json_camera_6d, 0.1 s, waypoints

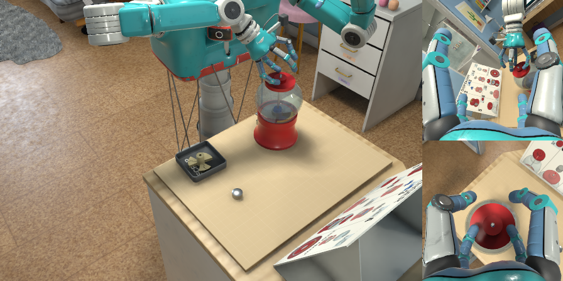R 195 -190 1099, 73 58 36, -59 80 -10, 65, tips 0 -38 123, 38 0 123, 0 41 124, -41 0 124. L 295 -429 1118, -60 61 -52, -80 -39 47, 126, tips 0 73 123, 73 0 123, 0 -73 123, -73 0 123. Camera 863, -4 -73 -68
{"right": {"position": [0.195, -0.190, 1.099], "rotation": [0.349, 0.141, -0.926, -0.592, 0.800, -0.101], "gripper": 0.065, "thumb": [0.000, -0.038, 0.123], "index": [0.038, 0.000, 0.123], "middle": [0.000, 0.041, 0.124], "ring": [-0.041, 0.000, 0.124]}, "left": {"position": [0.295, -0.429, 1.118], "rotation": [-0.083, -0.694, -0.715, -0.796, -0.386, 0.466], "gripper": 0.126, "thumb": [0.000, 0.073, 0.123], "index": [0.073, 0.000, 0.123], "middle": [0.000, -0.073, 0.123], "ring": [-0.073, 0.000, 0.123]}}

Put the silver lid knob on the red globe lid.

{"right": {"position": [0.183, -0.210, 1.060], "rotation": [0.438, 0.113, -0.892, -0.573, 0.800, -0.180], "gripper": 0.063, "thumb": [0.000, -0.037, 0.123], "index": [0.038, 0.000, 0.123], "middle": [0.000, 0.039, 0.123], "ring": [-0.038, 0.000, 0.124]}, "left": {"position": [0.295, -0.429, 1.118], "rotation": [-0.083, -0.694, -0.715, -0.796, -0.385, 0.467], "gripper": 0.126, "thumb": [0.000, 0.073, 0.123], "index": [0.073, 0.000, 0.123], "middle": [0.000, -0.073, 0.123], "ring": [-0.073, 0.000, 0.123]}}
